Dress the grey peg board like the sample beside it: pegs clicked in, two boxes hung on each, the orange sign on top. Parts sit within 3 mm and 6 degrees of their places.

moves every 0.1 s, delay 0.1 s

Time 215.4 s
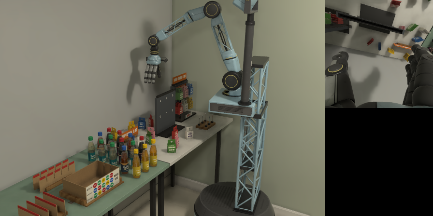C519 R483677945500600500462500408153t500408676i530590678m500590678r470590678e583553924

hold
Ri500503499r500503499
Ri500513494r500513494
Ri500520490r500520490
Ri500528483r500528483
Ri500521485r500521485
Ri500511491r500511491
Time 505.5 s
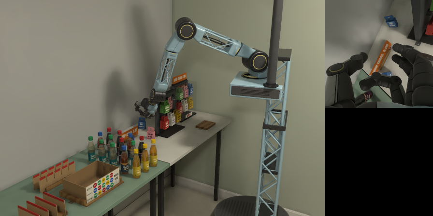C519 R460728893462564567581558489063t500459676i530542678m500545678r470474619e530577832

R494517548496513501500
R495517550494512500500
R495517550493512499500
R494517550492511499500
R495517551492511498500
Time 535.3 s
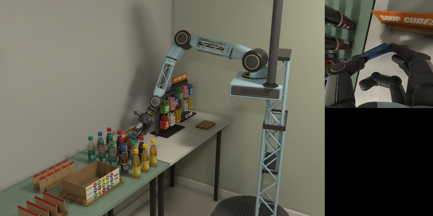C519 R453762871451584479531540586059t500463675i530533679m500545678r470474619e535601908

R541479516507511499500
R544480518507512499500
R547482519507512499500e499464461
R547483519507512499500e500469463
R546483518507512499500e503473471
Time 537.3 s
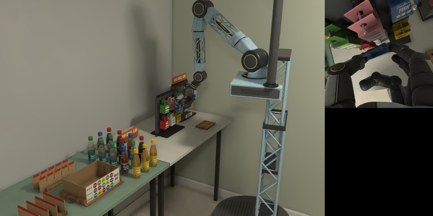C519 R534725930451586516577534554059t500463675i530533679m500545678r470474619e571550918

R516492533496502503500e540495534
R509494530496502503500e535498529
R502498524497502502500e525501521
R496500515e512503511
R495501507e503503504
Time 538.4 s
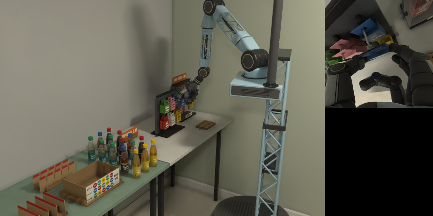C519 R538723946448585513578540548059t500463675i530533679m500545678r470474619e586550931

R494501502
R491501503501501500500
R490501504
R490501505501500500500
R491502506501499500500
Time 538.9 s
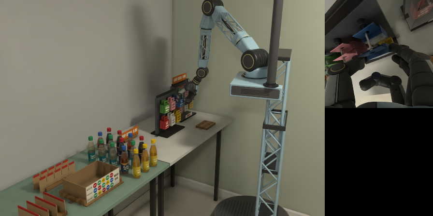C519 R534724948448584514578540548059t500463675i530533679m500545678r470474619e583551930

R493502505
R495501504500499500500
R497500502
R500500501500499501500
Re498501499
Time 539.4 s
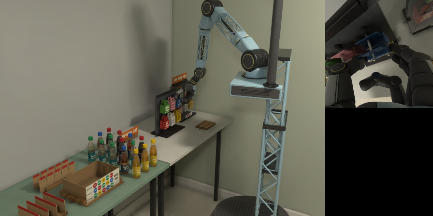C519 R531724950448584514577539550059t500463675i530533679m500545678r470474619e583552932

hold
hold
Rt500497501i500509500r500502507
R500500500t500496501r500504508
Rt500494502i500509500r500504508
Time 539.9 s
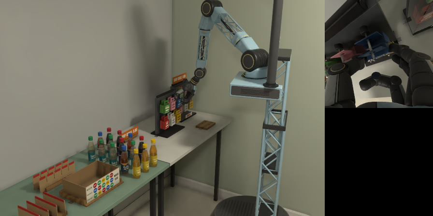C519 R531724950447584513577540550059t500462676i530536679m500545678r470475623e583552931

Rt500497501i500507500r500505508
Rt500501500i500503500r500505508
Rt500502499i500500499r500505508
Rr500506508
Rr500506508
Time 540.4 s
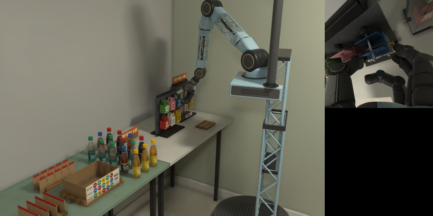C519 R531724950447584513577540550062t500460676i530543679m500545678r470482635e582552931

Rt500501500r500506508
Rr500507507
Rr500507507
Rr500507507
Rr500503503
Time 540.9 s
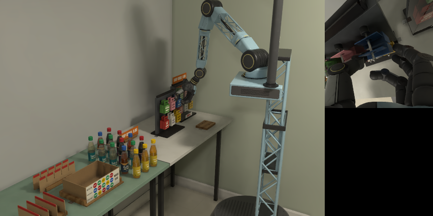C519 R531724950447584513577540550060t500461676i530542678m500545678r470492647e582552931

R501498499r500504503
R503495498r500504503
R508488494
R513481490500499499500r500504503
R512472486502497499500r500504503
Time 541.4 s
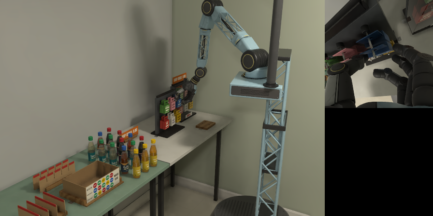C519 R533721948447584513577540550060t500461676i530542678m500545678r470498652e585547929

R506465485504495498500r500504503
R493461484506491496500r500504503
R482458484508487495500r500504503
R474458485509485494500r500504503
R470460484510485494500r500504503e503472456
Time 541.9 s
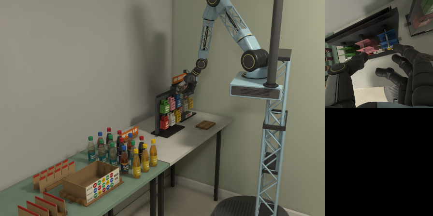C519 R531701940450586514570529566060t500461676i530542678m500545678r470504656e591529910

R464469483510485494500r500504503e494481459
R459480480509485494500r500504503e485491464
R454491477509485493500r500504503e478499470
R451496476509484494500r500504503e473505472
R450499475509484494500r500505502e470508473
